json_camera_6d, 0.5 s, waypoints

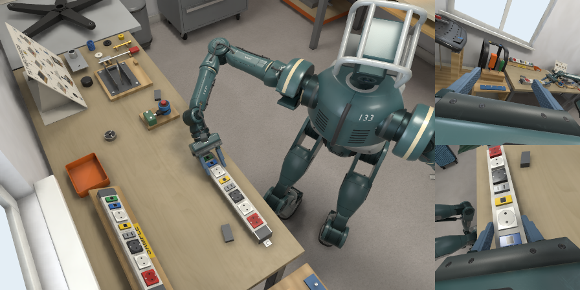R -7 86 1322, 39 91 16, -85 42 -31, 58. L 649 248 879, -98 21 -6, -21 -85 48, 110. Base. Camera 1893, -2 -62 -78
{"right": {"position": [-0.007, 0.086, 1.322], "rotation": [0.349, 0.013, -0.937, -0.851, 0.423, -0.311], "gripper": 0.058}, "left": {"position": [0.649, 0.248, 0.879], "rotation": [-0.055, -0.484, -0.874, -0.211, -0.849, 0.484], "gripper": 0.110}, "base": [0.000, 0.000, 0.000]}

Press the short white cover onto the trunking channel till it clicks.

{"right": {"position": [-0.004, 0.098, 1.331], "rotation": [0.349, 0.018, -0.937, -0.851, 0.425, -0.308], "gripper": 0.048}, "left": {"position": [0.648, 0.249, 0.879], "rotation": [-0.056, -0.483, -0.874, -0.211, -0.850, 0.483], "gripper": 0.110}, "base": [0.000, 0.000, 0.000]}
